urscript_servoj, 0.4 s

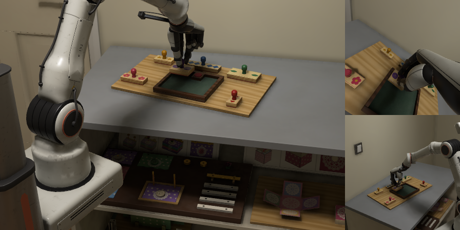R joints 0 23 98 15 29 -40, 730 56 888, 0 1 -100, 97 26 0, 8, tips 22 54 176, 30 83 178, 6 84 177, -14 57 94, -31 56 85. Torso joints 420. Camera -822 -986 1753, 71 49 -50, 56 -83 -3
servoj([0.0031, 0.3928, 1.7059, 0.2658, 0.5136, -0.7016])
rq_move(239)
set_thumb([0.022, 0.054, 0.176])
set_index([0.030, 0.083, 0.178])
set_middle([0.006, 0.084, 0.177])
set_ring([-0.014, 0.057, 0.094])
set_little([-0.031, 0.056, 0.085])
set_torso([0.420])

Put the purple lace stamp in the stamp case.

servoj([0.0087, 0.4050, 1.7199, 0.3370, 0.4837, -0.7754])
rq_move(255)
set_thumb([0.024, 0.073, 0.169])
set_index([0.030, 0.072, 0.173])
set_middle([0.007, 0.075, 0.173])
set_little([-0.030, 0.056, 0.085])
